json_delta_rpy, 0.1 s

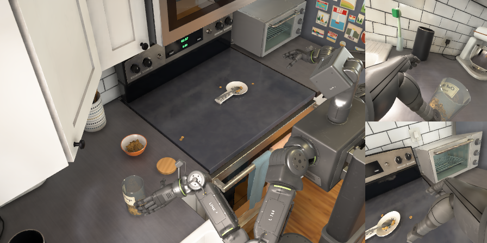R 548 -421 180, 55 61 -57, 74 -67 0, 81, tips 12 -12 103, 17 86 105, 3 90 105, -11 91 102, -23 89 85. L 386 552 175, 82 12 -56, 14 -99 0, 81, tips 13 30 90, 18 -109 90, 4 -110 92, -11 -110 89, -26 -105 71. Camera -360 982 1293, 57 -46 -68, -66 -75 -4

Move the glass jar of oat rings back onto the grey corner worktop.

{"done": true}
